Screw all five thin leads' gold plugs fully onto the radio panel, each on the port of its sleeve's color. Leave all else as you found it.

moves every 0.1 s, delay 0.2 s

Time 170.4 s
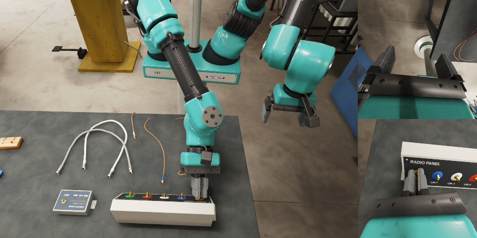C547 R509642311496558418403478489008 L573622360501600500401501514094

R500500500499530458500
R500500500499530457500
R500500500498530457500
R500500500498528461500
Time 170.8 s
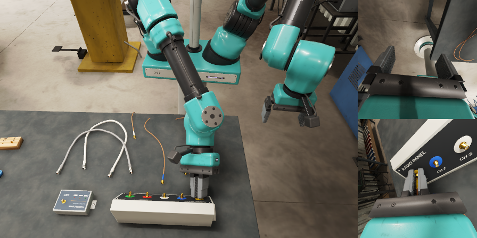C547 R509642311496558419420547537008 L573622360501600500401501514094

R500500500499517476500
R500500500500506491500
hold
hold
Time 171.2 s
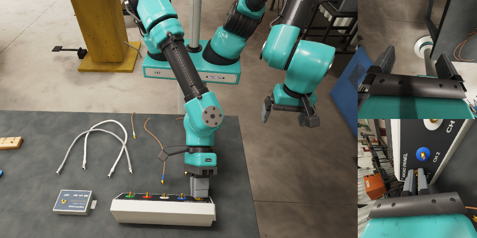C547 R509642311496558418465576555008 L573622360501600500401501514094

R500500500500497504510
R500500500501493511508
R500500500501483524500
R500500500502474536500
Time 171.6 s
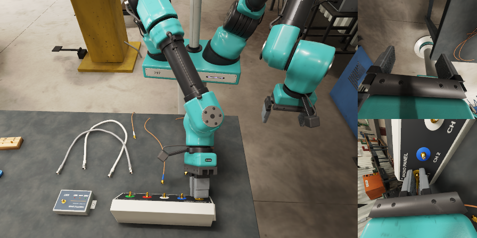C547 R509642311496558418463575555013 L573622360501600500401501514094

R500500500502471541500
R500500500502470542500
R500500500502469542500
R500499500502470542500
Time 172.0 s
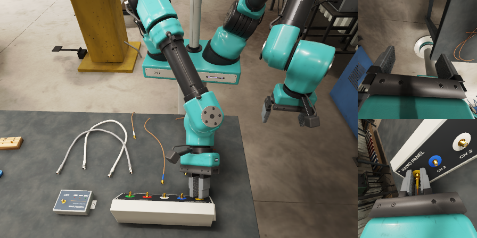C547 R509642311496558419412537531016 L573622360501600500401501514094

R500500500501470542500
R500500500501470542500
R500500500502470542500
R500500500502470542500
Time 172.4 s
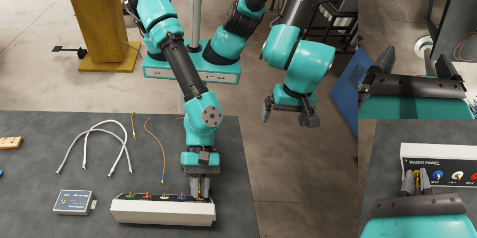C547 R509642311496558418404475486016 L573622360501600500401501514094

R500500500502470543500
R500500500502470542500
R500500500502470542500
R500500500502469543500
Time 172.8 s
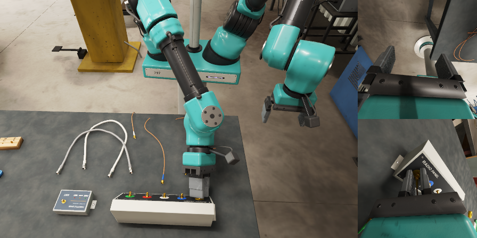C547 R509642311496558419453427450016 L573622360501600500401501514094

R501500500502469543500
R500500500501472539485
hold
R500500500500501499500
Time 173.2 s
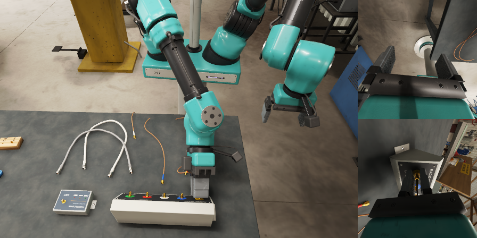C547 R509642311496558419521421443016 L573622360501600500401501514094

R500500500500516478500
R500500500499525464500
R500500500498529458500
R500500500498531458500
